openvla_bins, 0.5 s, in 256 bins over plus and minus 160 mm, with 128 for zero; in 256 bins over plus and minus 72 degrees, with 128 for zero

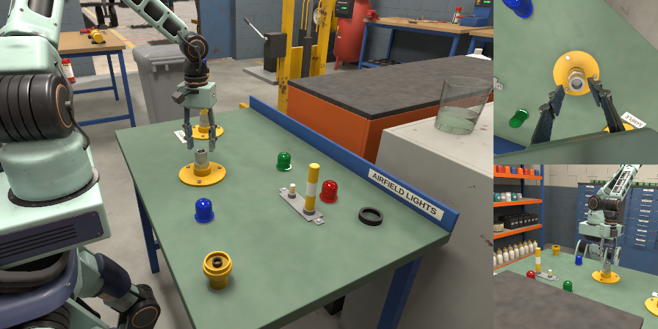R -139 -65 979, 0 87 50, -97 -12 20, 57. Base. Camera 1335, 0 -87 -49

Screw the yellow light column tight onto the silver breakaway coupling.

178 121 86 128 61 89 105 128 128 128
